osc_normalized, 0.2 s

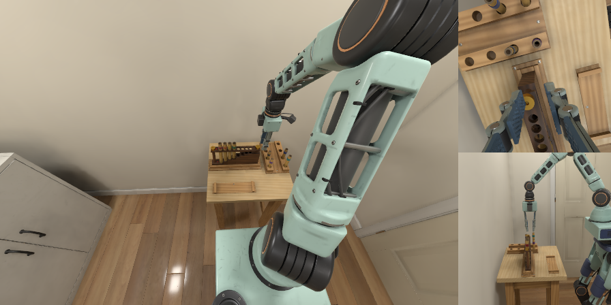R 482 -68 205, 1 0 -100, -100 2 -1, 31. Base. Camera -5 131 761, 62 -4 -78, -6 -100 0

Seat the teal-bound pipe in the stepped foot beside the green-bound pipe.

[-0.044, -0.283, -0.054, 0.000, 0.000, 0.000, 0.56, 0.000, 0.000, 0.000]
